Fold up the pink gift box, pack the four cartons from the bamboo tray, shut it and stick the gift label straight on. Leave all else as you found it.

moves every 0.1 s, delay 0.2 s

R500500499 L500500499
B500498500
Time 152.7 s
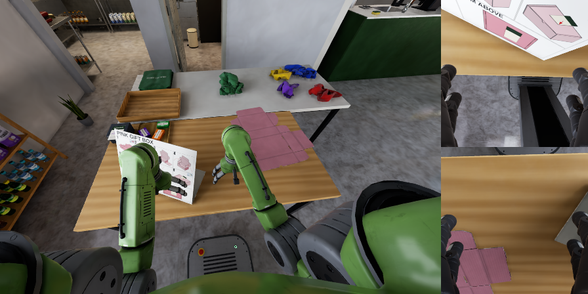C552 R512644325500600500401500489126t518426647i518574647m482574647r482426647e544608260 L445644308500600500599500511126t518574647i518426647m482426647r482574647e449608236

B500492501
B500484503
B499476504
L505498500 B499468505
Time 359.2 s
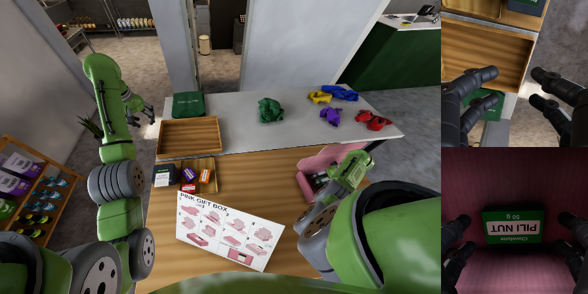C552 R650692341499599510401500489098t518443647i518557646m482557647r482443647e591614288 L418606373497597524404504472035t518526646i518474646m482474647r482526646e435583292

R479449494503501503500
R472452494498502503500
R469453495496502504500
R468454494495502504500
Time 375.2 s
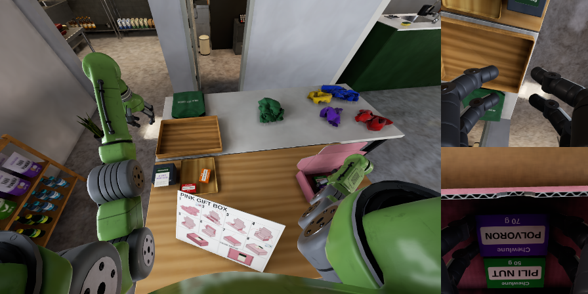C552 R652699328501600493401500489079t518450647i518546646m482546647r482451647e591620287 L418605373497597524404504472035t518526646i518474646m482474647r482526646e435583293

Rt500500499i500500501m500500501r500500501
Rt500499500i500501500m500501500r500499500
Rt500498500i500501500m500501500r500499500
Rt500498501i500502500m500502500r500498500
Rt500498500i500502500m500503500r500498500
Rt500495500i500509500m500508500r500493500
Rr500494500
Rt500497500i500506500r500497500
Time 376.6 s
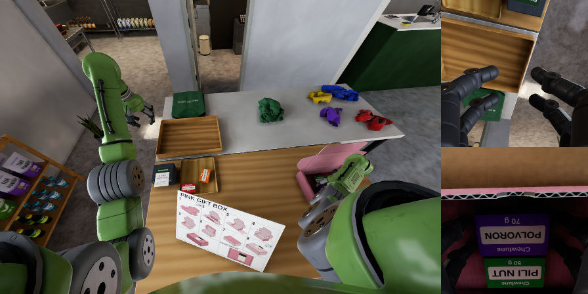C552 R652699328501600493401500489097t518443647i518556647m482556647r482443647e591620287 L418606373497597524404504472035t518526646i518474646m482474647r482526646e435583293

R499480499
R499466499501500500500
R498454499503500501500
R490450499503501501500
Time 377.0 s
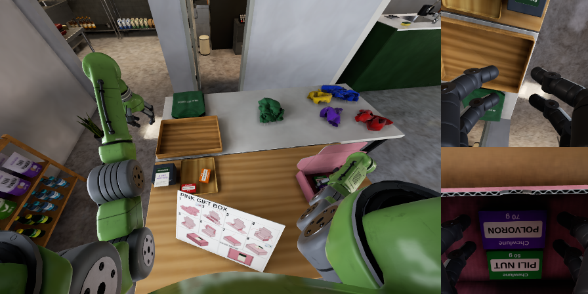C552 R652694328502600493401501489097t518443647i518556647m482556647r482443647e590621286 L418605373497597524404504472035t518526646i518474646m482474647r482526646e435583293

R474456500501503502500
R459466502499504502500
R451474504497505502500
R447478504496506503500
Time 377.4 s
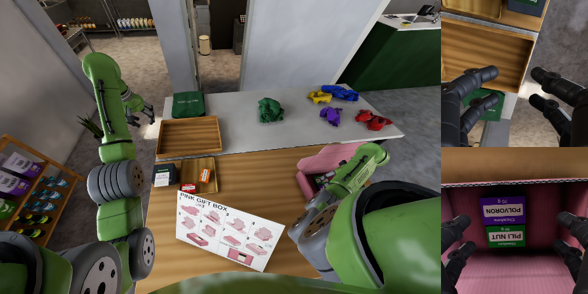C552 R645675329500600496400500492097t518443647i518556647m482556647r482443647e586621284 L418605373497597524404504472035t518526646i518474646m482474647r482526646e435583293

R446479504495506503500
R447481504495507503500
R446482506495508502500
R445484510495510501500
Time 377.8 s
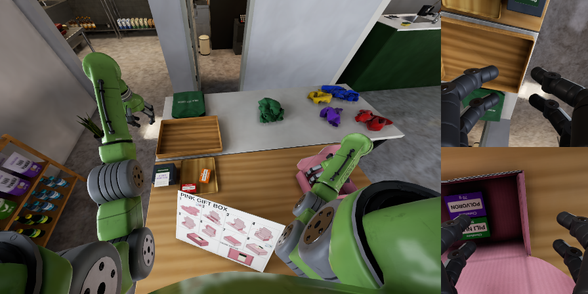C552 R623666331498600491400498500097t518443647i518556647m482556647r482443647e575621282 L418606373497597524404504472035t518526646i518474646m482474647r482526646e436583293

R446486514495512499500
R446489517495514498500
R447492521495516497500
R448494523494518495500
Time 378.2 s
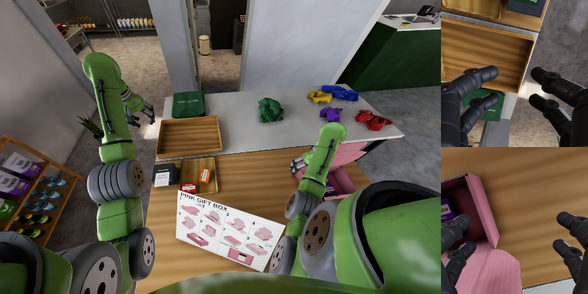C552 R601659337498599485401500516097t518443647i518556647m482556647r482443647e564614281 L418606373497597524404504472035t518526646i518474646m482474647r482526646e436583293

R450494524494518495500
R451494523495517495500
R450495523496517495500
R449496521497518495500
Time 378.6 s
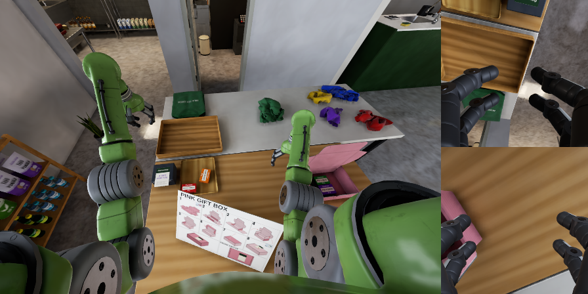C552 R579656347501597477409510540097t518443647i518556647m482556647r482443647e558605286 L418606373497597524404504472035t518526646i518474646m482474647r482526646e436583293

R449498518497519495500
R448500515498519496500
R448503512500519497500e483493515
R447506508501519497500
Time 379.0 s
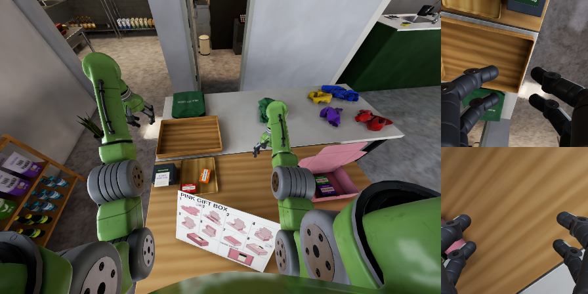C552 R558655356502596471424520562097t518443647i518556647m482556647r482443647e551597295 L418606373497597524404504472035t518526646i518474646m482474647r482526646e436583292

R447508503502519498500
R447511499504518498500
R448514497505518499500
R448516494506519499500
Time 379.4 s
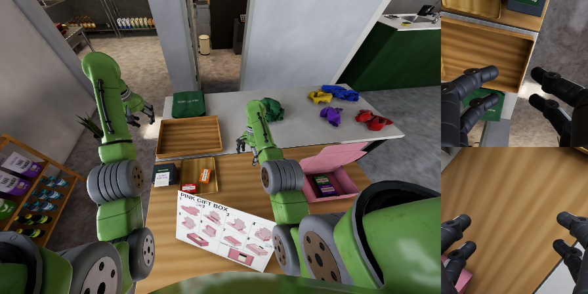C552 R535658359499596472445523581097t518443647i518556647m482556647r482443647e544594299 L418605373497597524404504472035t518526646i518474646m482474647r482526646e436582292

R448516493507519499500
R449516492507518499500
R448517492507518499500
R448517492507518500500
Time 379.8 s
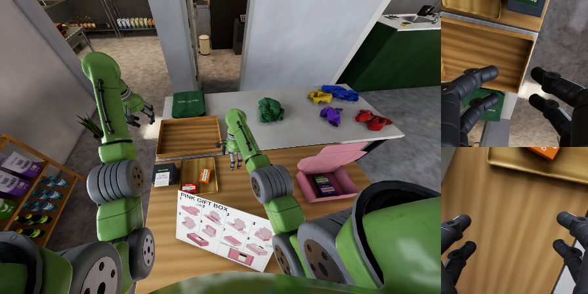C552 R512665358495598481470516594097t518443647i518556647m482556647r482443647e536597296 L418605373497597524404504472035t518526646i518474646m482474647r482526646e436582292

R448517492507518500500
R451517493507517499500
R455515493506516499500
R462512494505513500500
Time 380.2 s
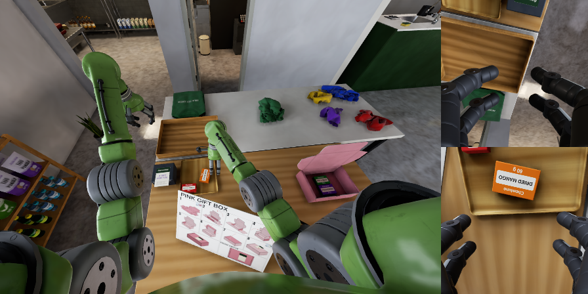C552 R489673355494600492496508600097t518443647i518556647m482556647r482443647e529600292 L418605373497597524404504472035t518526646i518474646m482474647r482526646e436582293

R471509495504510500500
R482506497503507500500
R493502498
hold
